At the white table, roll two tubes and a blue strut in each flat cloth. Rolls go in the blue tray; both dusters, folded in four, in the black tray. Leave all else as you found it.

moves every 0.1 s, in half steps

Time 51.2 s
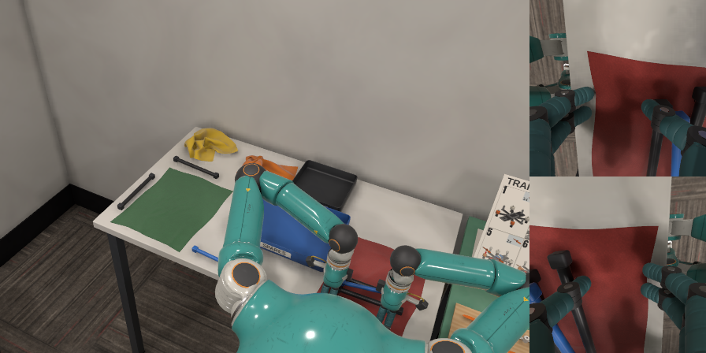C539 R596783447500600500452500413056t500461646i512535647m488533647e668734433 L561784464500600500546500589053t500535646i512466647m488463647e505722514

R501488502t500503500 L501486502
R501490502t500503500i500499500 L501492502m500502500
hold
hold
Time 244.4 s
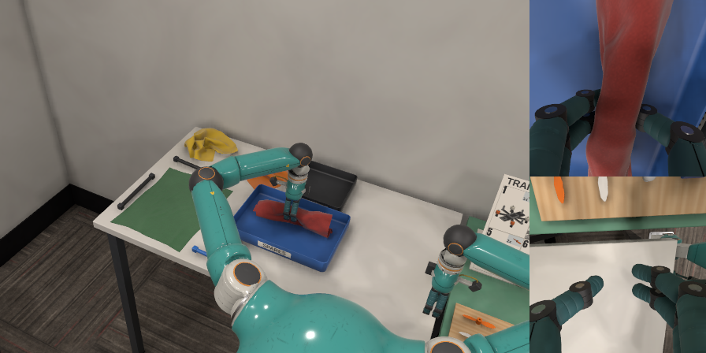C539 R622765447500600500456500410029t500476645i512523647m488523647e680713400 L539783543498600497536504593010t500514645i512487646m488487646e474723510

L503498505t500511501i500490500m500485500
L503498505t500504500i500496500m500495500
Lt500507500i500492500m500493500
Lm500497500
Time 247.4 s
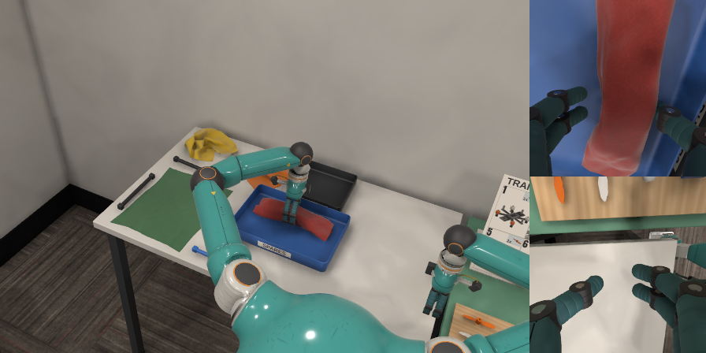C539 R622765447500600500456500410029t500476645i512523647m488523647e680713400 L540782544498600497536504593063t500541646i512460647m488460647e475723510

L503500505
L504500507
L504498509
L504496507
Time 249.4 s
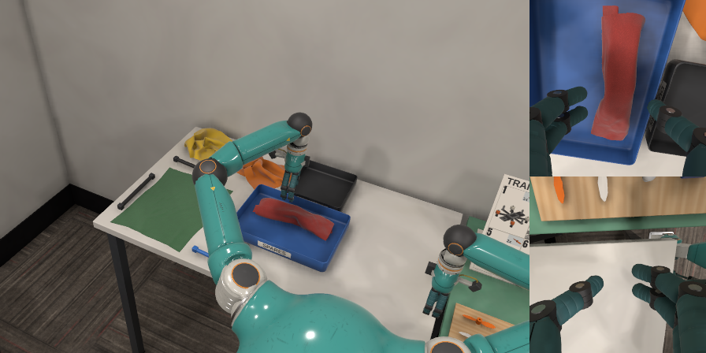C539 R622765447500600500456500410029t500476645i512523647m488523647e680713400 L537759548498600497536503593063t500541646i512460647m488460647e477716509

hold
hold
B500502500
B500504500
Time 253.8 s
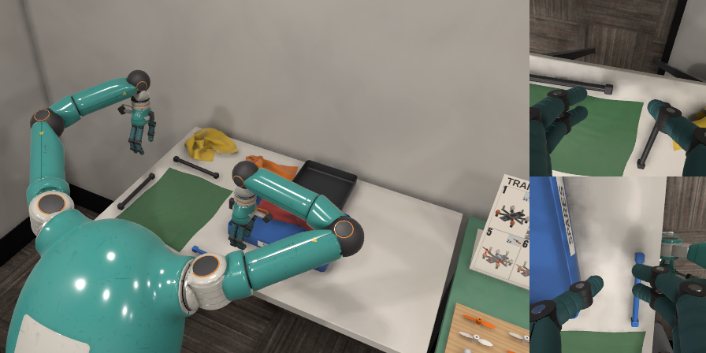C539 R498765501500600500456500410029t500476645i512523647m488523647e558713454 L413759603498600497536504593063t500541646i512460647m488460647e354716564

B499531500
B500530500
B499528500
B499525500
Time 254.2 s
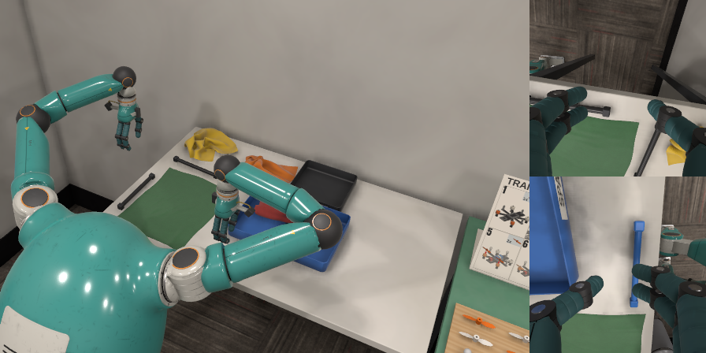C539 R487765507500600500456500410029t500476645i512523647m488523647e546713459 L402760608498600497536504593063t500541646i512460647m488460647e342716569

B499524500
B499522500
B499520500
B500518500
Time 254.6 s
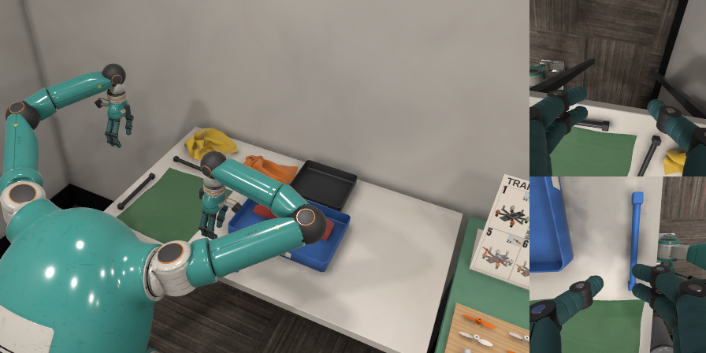C539 R478765510500600500456500410029t500476645i512523647m488523647e537713463 L393759611498600497536504593063t500541646i512460647m488460647e334716573

B500516500
B500514500
B499512500
B499510500
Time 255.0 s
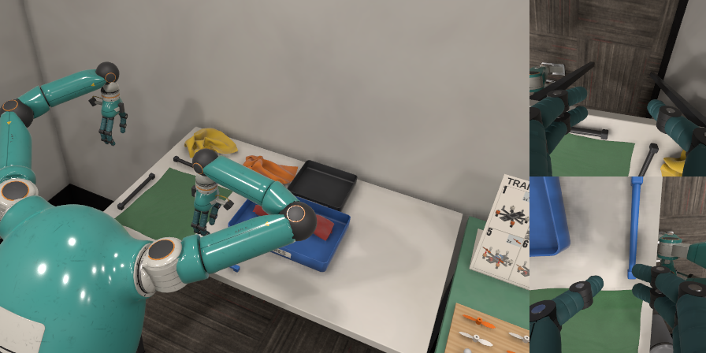C539 R473765513500600500456500410029t500476645i512523647m488523647e532713466 L388759614498600497536504593063t500541646i512460647m488460647e328716575

B500508500
B500506500
B500504500
hold
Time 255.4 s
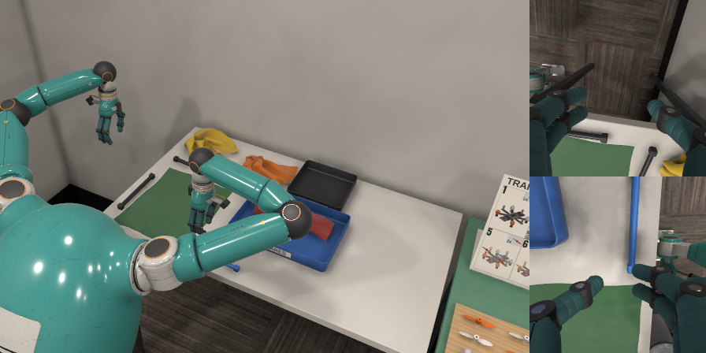C539 R471765513500600500456500410029t500476645i512523647m488523647e529713467 L386759615498600497536504593063t500541646i512460647m488460647e325716576

hold
hold
hold
hold
R504500495t500503500i500497500m500497500 L519500499500502500500t500496500i500504500m500504500
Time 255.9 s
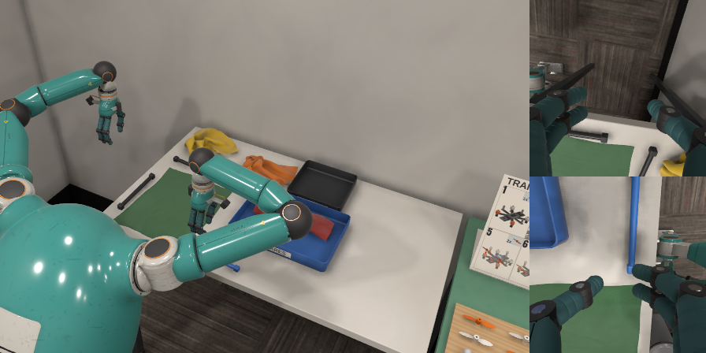C539 R471765513500600500456500410029t500476645i512523647m488523647e529713467 L386759615498600497536503593063t500541646i512460647m488460647e325716576

R509502490t500504499i500496499m500497499 L542500499t500488500i500512500m500512500
R512504487498502499500t500502500i500498500m500498500 L557502497500504500500t500488500i500512500m500512500
R513504485t500504499i500496499m500496499 L561502497502504499500t500488500i500512500m500512500
R513506485498502501500t500499500i500501500m500501500 L567504498502504499500t500497500i500502500m500502500
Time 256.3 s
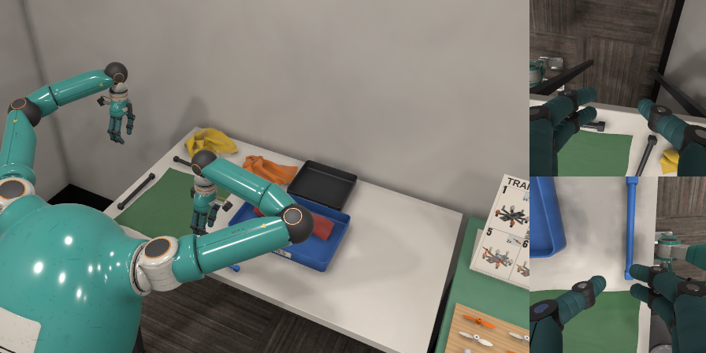C539 R473766511500600499455499411023t500479645i512520646m488520646e530713463 L397760614498600497538503592040t500529646i512472647m488471647e334716578

R515508485499502502500t500499500i500501500m500500501 L571506497501504498500t500491498i500507499m500507499
R515510484499502502500t500499501i500501501m500501501 L576510495501506498500t500498500i500502500m500502500
R513510485498504499500 L578510495502506499500t500492498i500506499m500506499
R513510485 L578512495502506499500t500500501i500502500m500502500
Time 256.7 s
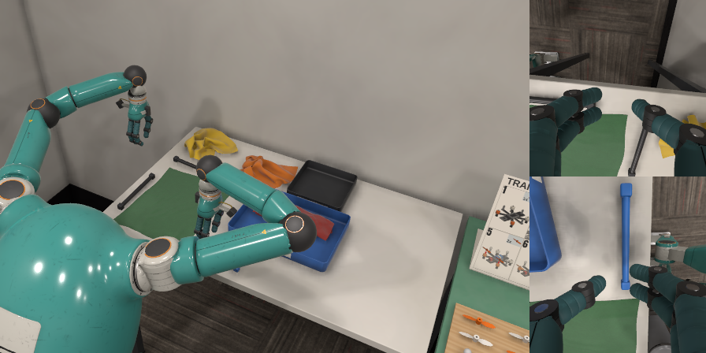C539 R476768507499600498453498412024t500479645i512520647m488520647e531714458 L413761613499600498542502591030t500523645i512476646m488476646e348717580

R512512487498502501500 L580514496502506499500t500495499i500504499m500504499
R510514486498502501500 L579516493502506499500t500491497i500508498m500508498
R508516488 L577518493502506499500t500502501i500500501m500500501
R507516490500502500500 L573520494501506498500t500505501i500498501m500498501
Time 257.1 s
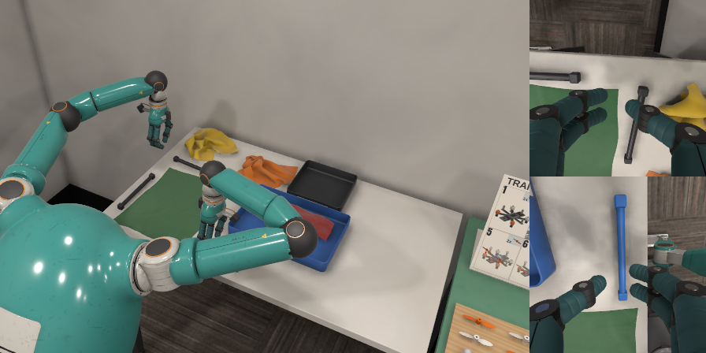C539 R478771505499600497452496412024t500479646i512520647m488520647e531714453 L430765612500600500546501589018t500516643i512482645m488482645e364719578

R507518491 L569522493501506498500
R506520493 L565530491502506501500
R504520493 L559536492502506501500
R504518495 L554540493
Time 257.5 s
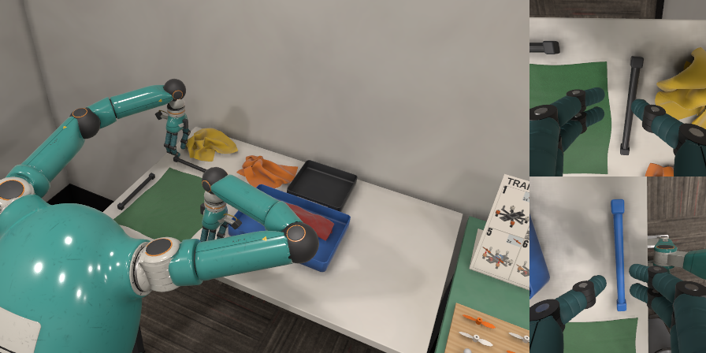C539 R479775503499600497451496413024t500479646i512520647m488520647e531715451 L444771610500600500550500587028t500523645i512478646m488478646e378722575

R502518494500502500500 L548540493501504498500
R501516496 L539536494500504500500
R501514498 L532532497500504500500
R501508498 L520520497
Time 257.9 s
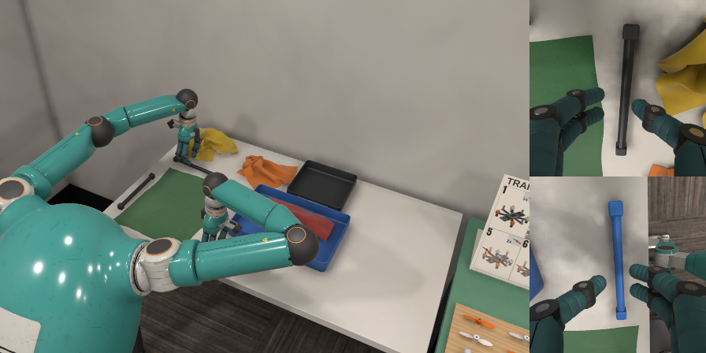C539 R480778502499600497450496413024t500479646i512520647m488520647e532716450 L453779609500600500552501585028t500523645i512478646m488478646e389726570

hold
R500500500
hold
hold
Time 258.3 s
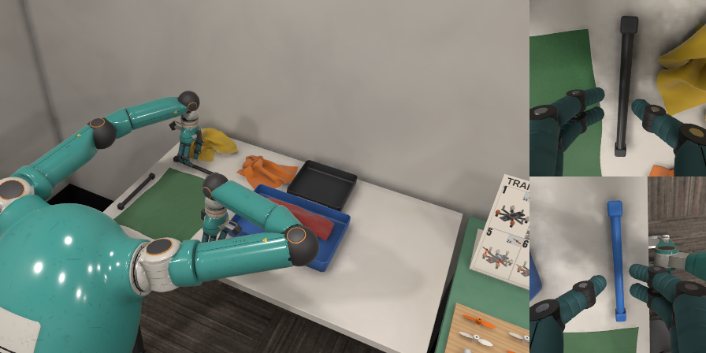C539 R480779502498600497450496413024t500479646i512520647m488520647e532716450 L453780608500600500552500585028t500523645i512478646m488478646e389726570

R499504502498500501500 L501504502t500497499i500502499m500502499
R498510501 L503508505t500499500i500501500m500501500
R498514501 L504512507500498500500t500498500i500502500m500502500
R498514499 L505514505t500495499i500504499m500504499
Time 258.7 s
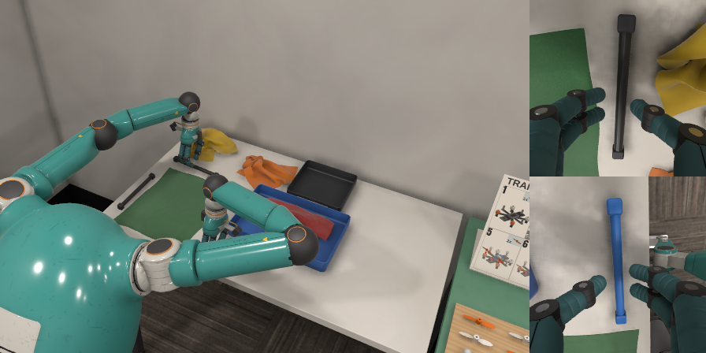C539 R479780502498600495450495413024t500479646i512520647m488520647e532717451 L454781609500600500552500585025t500522645i512479646m488479646e391727569

R500514500 L501516502t500501500i500499500m500499500
R500516500 L500516500t500502501m500499501
R499514502e503516505 L500514500t500503501i500498501m500498501
R500512500e506526502 L500514500
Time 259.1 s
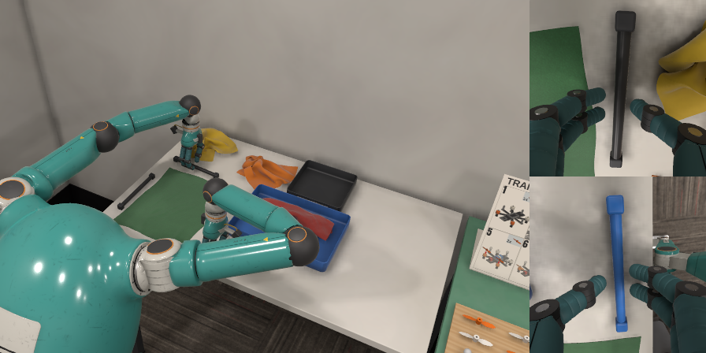C539 R479783502498600495451495413024t500479646i512520647m488520647e532719451 L454784610500600500552500586026t500522645i512479646m488479647e391729569

hold
R500502500
L500500500
hold
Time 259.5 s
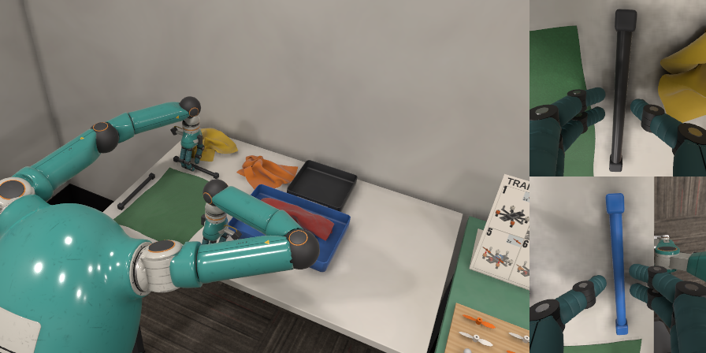C539 R479784502498600495450495413024t500479646i512520647m488520647e533722452 L454786610500600500552500586026t500522645i512479647m488479647e391730569

hold
R500502500 L500502500
R500506500 L500506500
R500508500 L500508500
R501506498 L500506500
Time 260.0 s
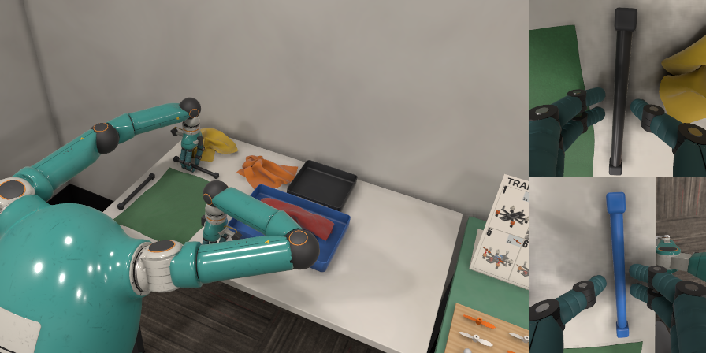C539 R479785502498600496450495413024t500479646i512520647m488520647e533722452 L454787610500600500552500586026t500522645i512479647m488479647e391730569

R501504498 L500504500
R500504500
L500502500
Rt500499500 L500502500
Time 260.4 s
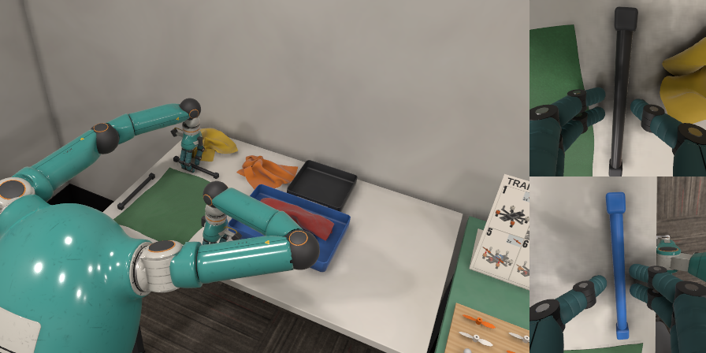C539 R479786502498600496450495413023t500480645i512520647m488520647e533722452 L454787610500600500552500586026t500522645i512479647m488479647e391730569

L500504500
hold
R500502500
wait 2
Rt500504501i500494500m500494500e502510501 Lt500495500i500505500m500505500
R500500500e504518499 L500500500
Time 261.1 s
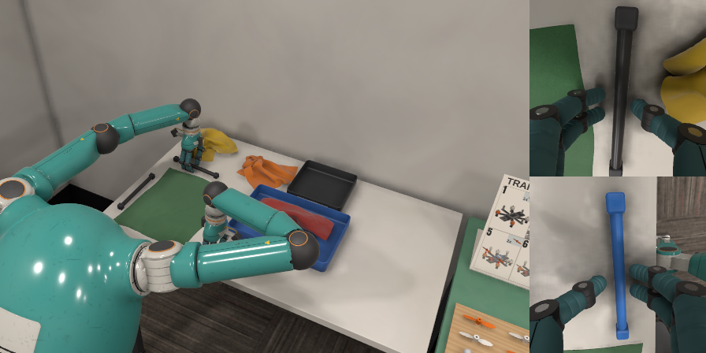C539 R479786502498600496450495413022t500480645i512519647m488519647e533723452 L454787610500600500552500586024t500521645i512480647m488480647e391731569

Rt500505500i500494500m500494500e501514502 Lt500495500i500505500m500505500
Rt500506500i500494500m500494500 Lt500495500i500505500m500505500
Rt500506500i500494500m500494500 Lt500495500i500505500m500505500
Rt500506500i500494500m500494500 Lt500495500i500505500m500505500
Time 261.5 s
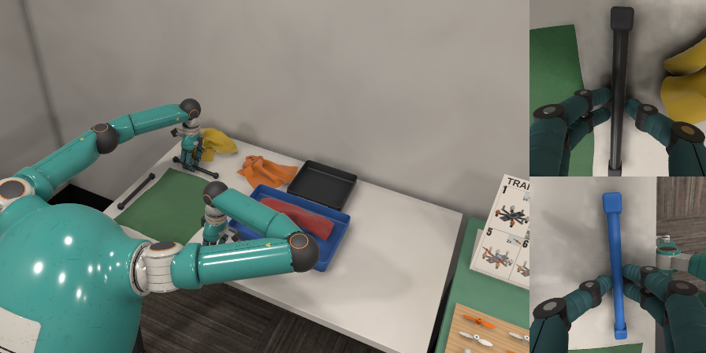C539 R479786502498600496451495413009t500486646i512512647m488512647e533724452 L454787610500600500552500586012t500515645i512486647m488486647e391731569

Rt500502499i500498499m500498499 Lt500500499i500501500m500505500
Rt500507496i500494497m500495497 Lt500495498i500504498m500504498
Rt500513494i500490495m500491495 Lt500489495i500508496m500508496
Rt500516493i500488495m500488495 Lt500484493i500511495m500510495
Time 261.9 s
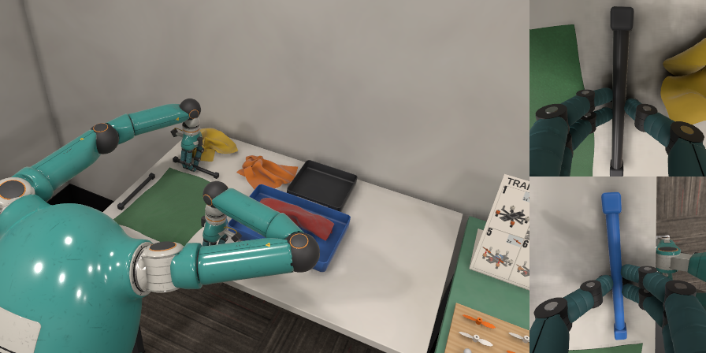C539 R479786502498600496451495413007t500487645i512511647m488511646e533725452 L454787610500600500552500586010t500515645i512488646m488488646e391731569

Rt500515493i500488495 Li500510496
hold
L500496500m500510496
R500496500 L500484500
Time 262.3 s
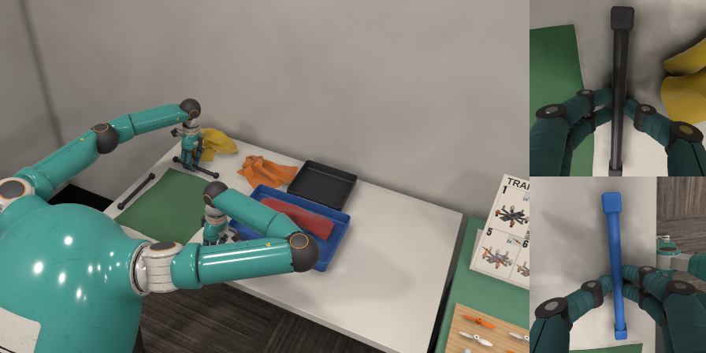C539 R479786502498600495451495413006t500488645i512511647m488511646e533725452 L454787610500600500552500586009t500514645i512488646m488488646e391730569

R500492500 L501470498
R500488500 L498468493
R500486500 L497470489
R500486500 L495474480502498501500
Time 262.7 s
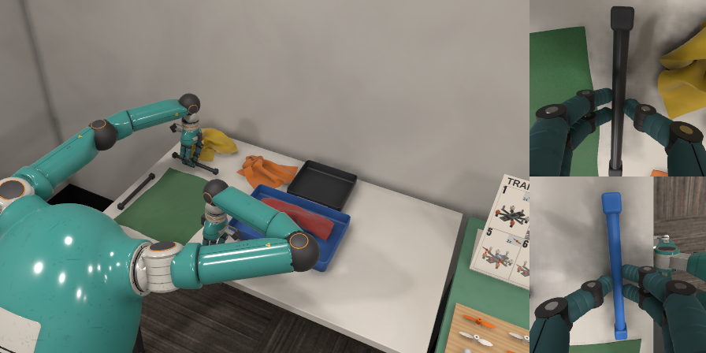C539 R479784502498600495451495413006t500488645i512511647m488511646e533724452 L454781608500600500552500586009t500514645i512488646m488488646e390727570

R500484500 L492478469
R500484500 L488482455500498500500
R499486502 L485484444
R499486502 L483488435498498499500
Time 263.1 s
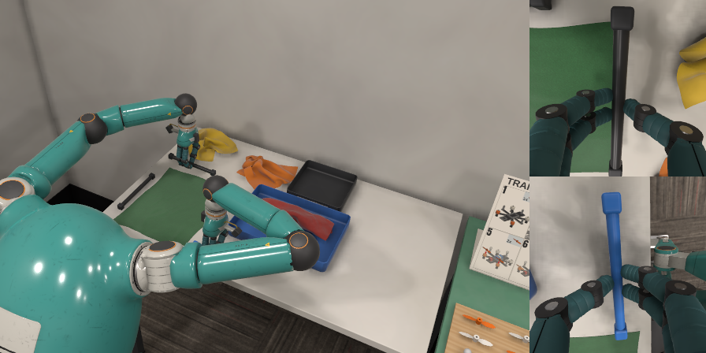C539 R479781502498600496450495413006t500488645i512511647m488511646e533723451 L451777599500600501551499586009t500514645i512488646m488488646e381724574

R500488500 L484490433
R499488502502500501500 L483494435500498500500
R497490503 L481498434
R496490505 L481502434498498501500
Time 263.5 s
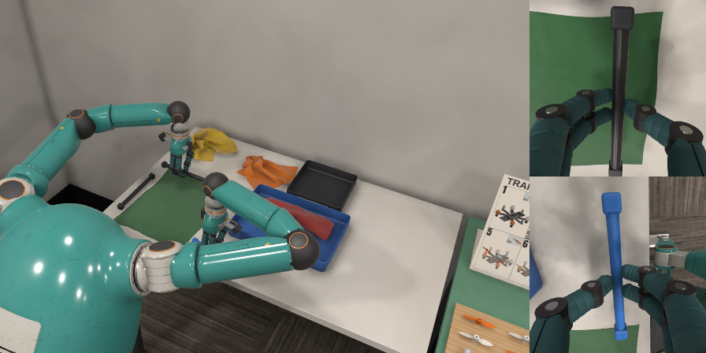C539 R479778503498600497450496413006t500488645i512511647m488511646e533722451 L447776585500600502549498587009t500514645i512488646m488488646e373723577

R494490507 L481504434498498501500
R493492510501498498500 L481506436
R492492512 L481506436500498500500
R492492512502500499500 L481508443
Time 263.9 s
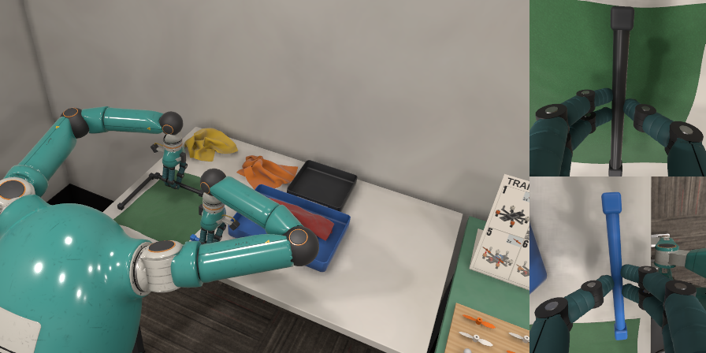C539 R478776505499600497451496413006t500488645i512511647m488511646e533722455 L443777571500600501548499588009t500514645i512488646m488488646e368723578

R490494512 L484508448
R490496514 L486508454
R489496516 L487510459498498499500
R490496514 L490518468
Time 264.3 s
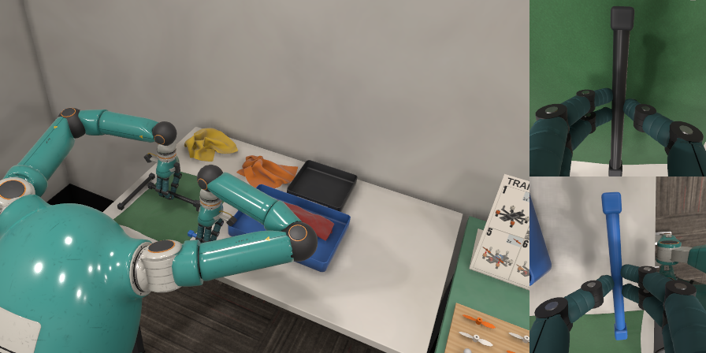C539 R476775508499600498451497413006t500488645i512511647m488511646e532723460 L440779560500600501547499588009t500514645i512488646m488488646e367724579

R490498512 L493524475
R493498510502500501500 L495530482
R493498510 L496530486499500502500
L498520493
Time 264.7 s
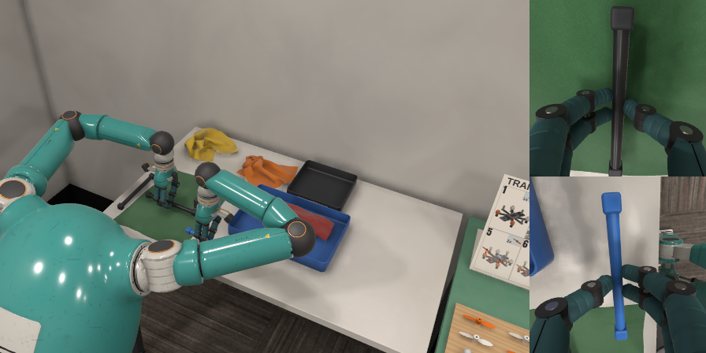C539 R474775510499600498451498413006t500488645i512511647m488511646e532724464 L438784556500600500547500588009t500514645i512488646m488488646e367727579

L499506498
hold
hold
L500500500
L500502500
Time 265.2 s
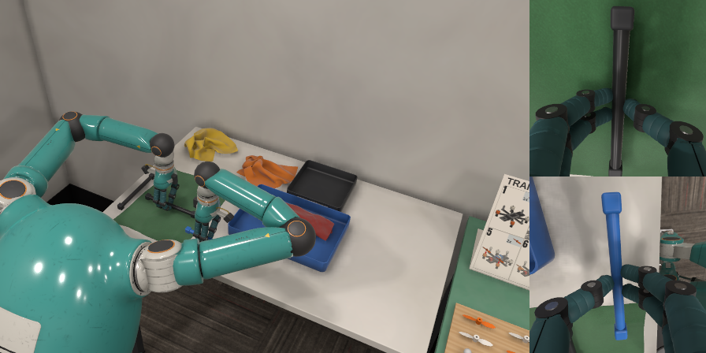C539 R474775510499600498451498413006t500488645i512511647m488511646e532724464 L438785556500600500547500588009t500514645i512488646m488488646e367727579

L500504500
L500506500
L500506500
L500504500
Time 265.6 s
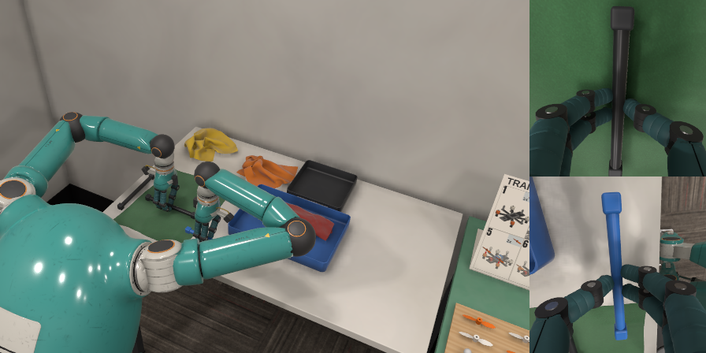C539 R474775510499600498451498413006t500488645i512511647m488511646e532724464 L438786556500600500547500588009t500514645i512488646m488488646e367728579

L500504500
L500504500
L500504500
L500504500
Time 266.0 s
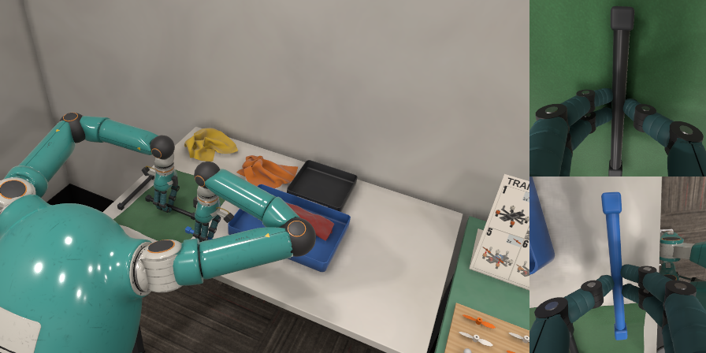C539 R474775510499600498451498413006t500488645i512511647m488511646e532724464 L438787556500600500547500588009t500514645i512488646m488488646e367728579

L500504500
L500504500
L500500500
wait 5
Lt500487494m500509496
L500498500t500494497i500503498m500503498
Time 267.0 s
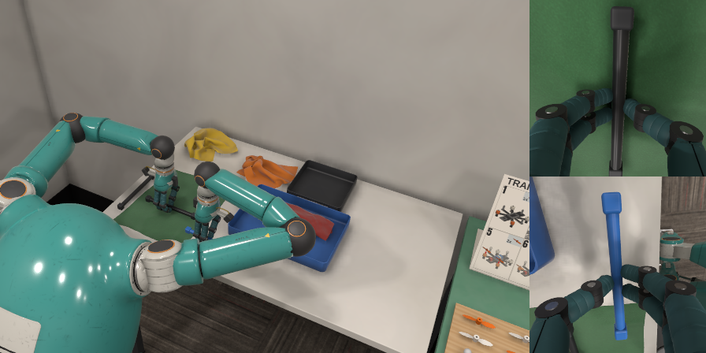C539 R474775510499600498451498413006t500488645i512511647m488511646e532724464 L438787556500600500547500588009t500514645i512488646m488488646e367729579

Lt500503500i500496500m500495500
L500496500t500507501i500493501m500492501
L500496500t500508501i500493501m500492501
L500496500m500495501
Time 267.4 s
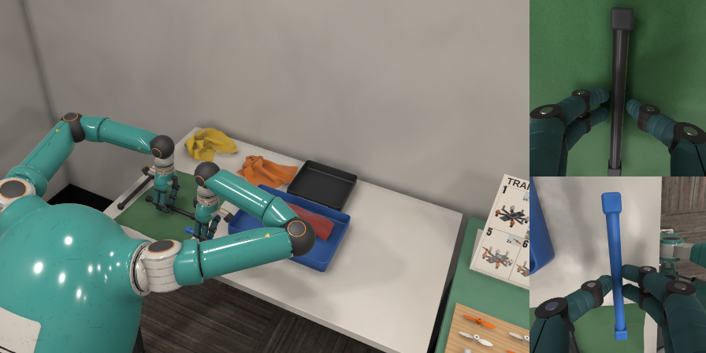C539 R474775510499600498451498413006t500488645i512511647m488511646e532724464 L438787556500600500547500588020t500519645i512482647m488481647e367728579

Lt500502500i500498500m500498500
hold
hold
R496500505 L500486500500502500500
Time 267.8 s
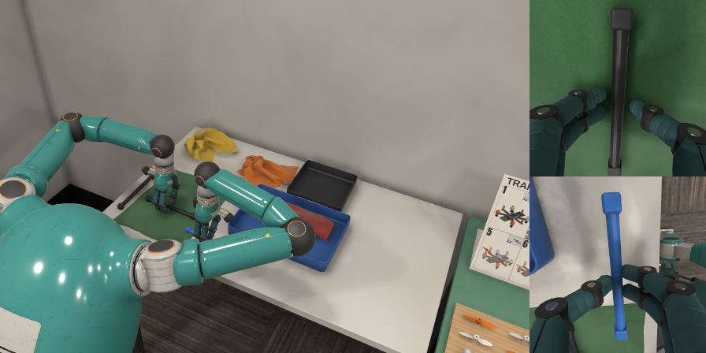C539 R474775510499600498451498413006t500488645i512511647m488511646e532724464 L438786556500600500547500588024t500521645i512480647m488480647e367728579

R493498510 L500472500
R489498516 L498466501500504500500
R489498518 L496468501500506500500
R487498517501498498500 L495474503500512500500
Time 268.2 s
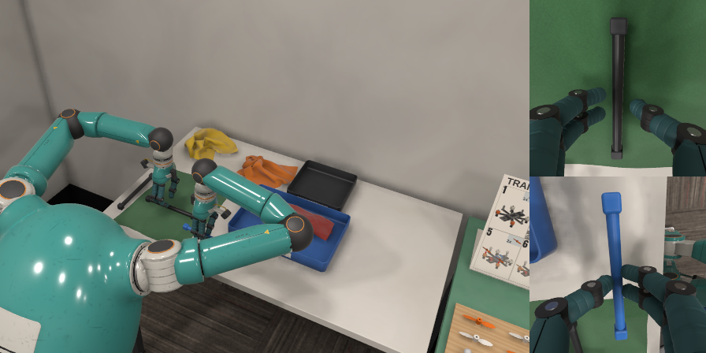C539 R472774514499600498451498413006t500488645i512511647m488511646e531725469 L438779556500600500550500586024t500521645i512480647m488480647e366725579

R486498519 L493482504500518500500
R486498521 L490486507500526500500
R483498522502500501500 L485486510500530500500
R483498522 L480488513500532500500
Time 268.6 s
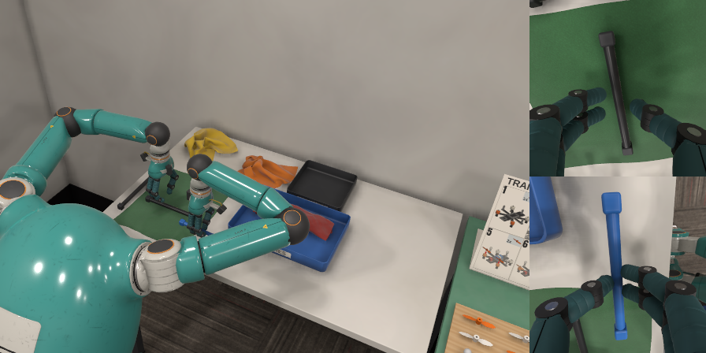C539 R468774518499600499452499412006t500488645i512511647m488511646e529727475 L435776558500600500566500575024t500521645i512480647m488480647e364724579

R483500522 L475490516500532500500
R483500524501498498500 L470490517500534500500
R480500526 L467490520500536500500
R480500526 L465492521500536500500
